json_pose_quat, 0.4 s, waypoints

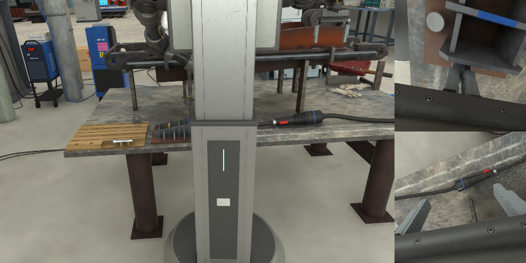R 356 -462 463, 0 0 -100, 0 100 0, 110. L 357 96 61, 0 0 -100, 99 13 0, 6. Base. Camera -1046 3 678, 90 8 -42, 8 -100 -4
{"right": {"position": [0.356, -0.462, 0.463], "rotation": [0.000, 0.000, -1.000, 0.000], "gripper": 0.110}, "left": {"position": [0.357, 0.096, 0.061], "rotation": [0.001, -0.658, -0.753, -0.002], "gripper": 0.006}, "base": [0.000, 0.000, 0.000]}

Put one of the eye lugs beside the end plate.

{"left": {"position": [0.357, 0.095, 0.052], "gripper": 0.000}}
